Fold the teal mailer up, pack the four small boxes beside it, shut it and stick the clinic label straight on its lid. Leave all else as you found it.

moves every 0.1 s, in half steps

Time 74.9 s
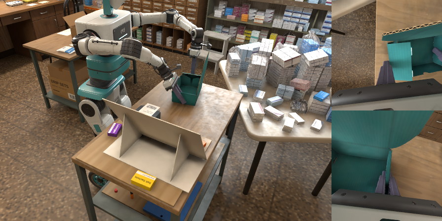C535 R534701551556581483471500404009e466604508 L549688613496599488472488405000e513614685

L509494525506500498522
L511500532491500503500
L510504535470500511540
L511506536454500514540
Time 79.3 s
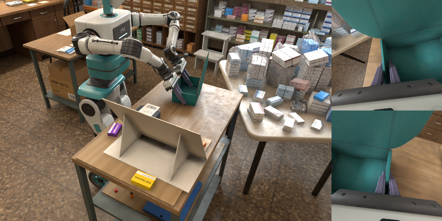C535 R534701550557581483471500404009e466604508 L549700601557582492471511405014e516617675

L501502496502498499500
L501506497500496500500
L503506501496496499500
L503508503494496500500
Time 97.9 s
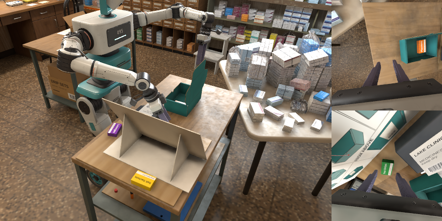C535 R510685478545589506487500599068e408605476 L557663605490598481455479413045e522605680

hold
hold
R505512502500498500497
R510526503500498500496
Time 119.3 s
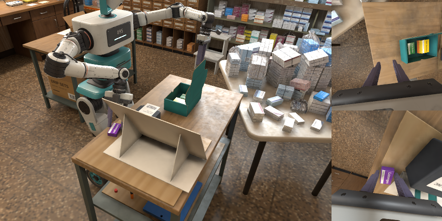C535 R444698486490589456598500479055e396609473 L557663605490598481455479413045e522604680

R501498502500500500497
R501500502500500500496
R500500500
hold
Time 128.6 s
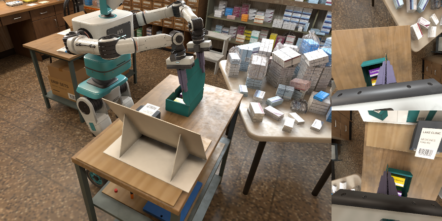C535 R528662517522597489414524545002e444600498 L557662573522597489586476455002e524594653

R493502505504512499500 L491502505496486501500
R495504504508530497500 L492502503493470505500
R492504507511546494500 L491504503489454506500
R489504510513560493500 L486504503487440507500
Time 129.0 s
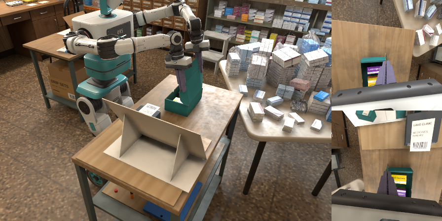C535 R527662519522597489426524563002e443600497 L555662574522597489594476477002e523593654

R489504512514568493500e496492499 L484502502486432507500
R491504516516572492500 L482502498484428508500
R493504517516574492500 L483502495484426508500e497490497
R496502518516576492500 L483502493482424509500e498490494
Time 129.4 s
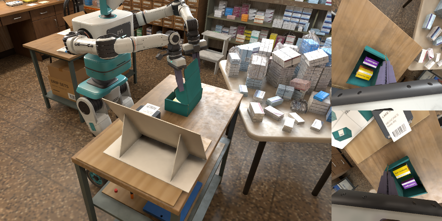C535 R525663522522597489471517594002e442599497 L551663574522597489594483531002e523592655

R496502518518576491500 L484502491482424509500e498492494
R500504519516574492500 L485502488484426508500
R502502518516572492500 L487502488484428508500
R503502516516566492500 L491502486486434507500
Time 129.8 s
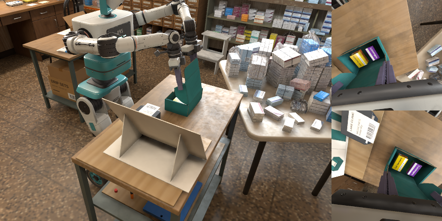C535 R524663526522597489527505596002e443599498 L548664571521597489563495578002e523591653

R505500513514558493500 L493500487487442507500
R504502511511544494500 L495500491489454504500
R501502508506530492500 L494502496491468499500
R494506506500514489500 L492504501493486492500
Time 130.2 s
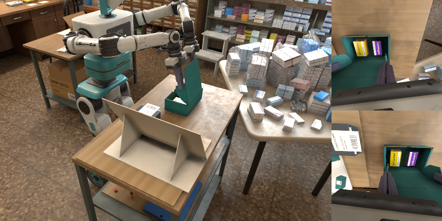C535 R525664528523597488558496581002e444599499 L547664569523597488533504594002e522590651

R489508506493502486500 L489508506492498484500
R483514506488498479500 L486514509489500476500
R480520509486500471500 L481518513486500471500e495490527
R478524510484502467500 L479522514484500467500
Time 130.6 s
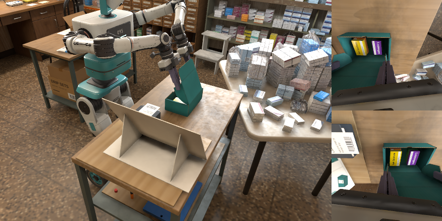C535 R522666530539590480557493582002e439598494 L543667571539590480533507594002e522589658

R478526510484502466500 L481526513484500466500
R479528507482500468500 L482528510484498467500
R483528506485500469500 L486528509485498469500
R487526505487502471500 L490524508486498471500
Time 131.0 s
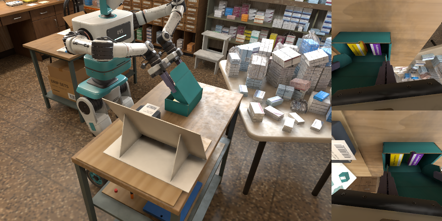C535 R518672532561573469555490583002e438601492 L539672573560574469536510593002e523592658

R489522506489502476500e515522507 L492520507487498475500e509526478
R492518503491500482500e515518512 L495516504490498482500
R494514502493500487500 L497512503493498487500
hold
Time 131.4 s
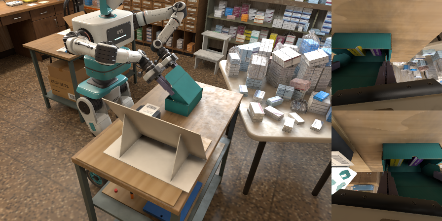C535 R516676533571561464553488584002e441605494 L537676574571561464537512592002e525598654

L500502500499500498500
hold
hold
R500500500500500500514
hold
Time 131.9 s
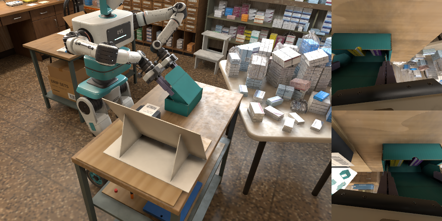C535 R516676533571560463553488584002e441606494 L537676574571560463537512592002e525598654

hold
R500500500502500499500
R498498501 L500498500
R487488507498498501500
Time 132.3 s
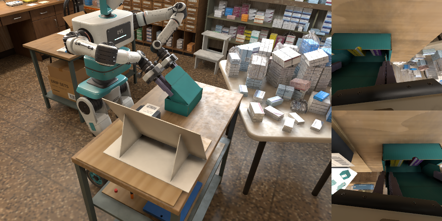C535 R515676533571560464553488584016e441606494 L537676574571561463537512592002e525598654

R472478512494496502500
R464472513492494503500
R462470505493494505500
R465470479e463468475
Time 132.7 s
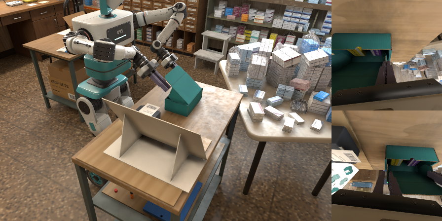C535 R507669535571560464550493586016e439602493 L537676574571561463537512592002e525598654

R470470451504498505497e431466454
R477468459523492522500
R486462484541486538494
R493452505551482543500e411498457
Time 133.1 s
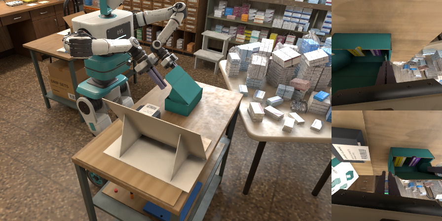C535 R503661528560579483546484587009e420594483 L537676574571560463537512592002e525598654

R496448512554480545500e449530469
R494452513555478546500e489534487
R496456518552478545497e518518502
R505462538545482537500
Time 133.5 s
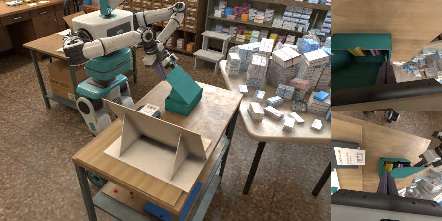C535 R503651531530592525542464583003e415599479 L537676574571561464537512592002e525598654

R520470557535486528495
R540490577518492515500
R552508588
R544520576500500500500
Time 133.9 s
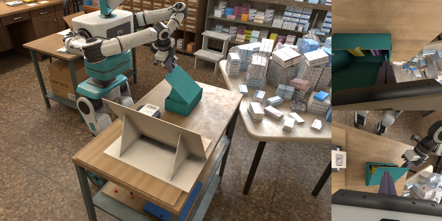C535 R512649548519591538541458581000e431599487 L537676574571560464537512592002e525598654

R530528549 L500500500498500501514
R516532522
R505530507 L498498501499500498500
R500518500 L488488508501502497500
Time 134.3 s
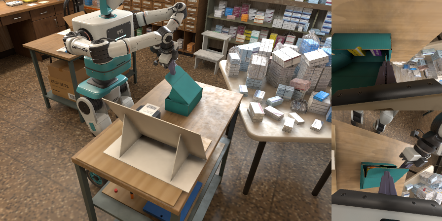C535 R515656553519591538541457581000e436602491 L536675575571560463538511592016e525597654

L476478515505504496500
L469472521505506496500
L473472526506506498500e491474518
L504476541506506498500e490476555
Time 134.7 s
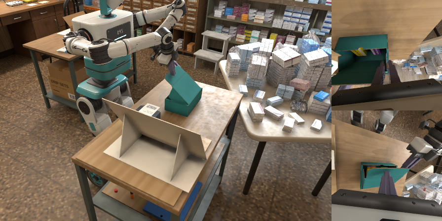C535 R515656553520590538541457581000e436602491 L531670580571560463542507591016e524594656

L531484551506510500514e487502608
L534498537514534504500e476524647
L524506515524558507513e459516642
L517508500527566505500e456496605
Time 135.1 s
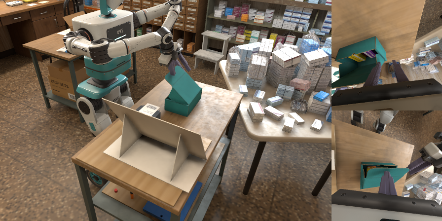C535 R515656553520591538541458581000e436602491 L538670587556568452567498574043e518595684

L513510495525566506512e462480560
R500500500 L513510493521560505500e474466522
L513506493518550504500e485450493
L511506496518544504500e492450477
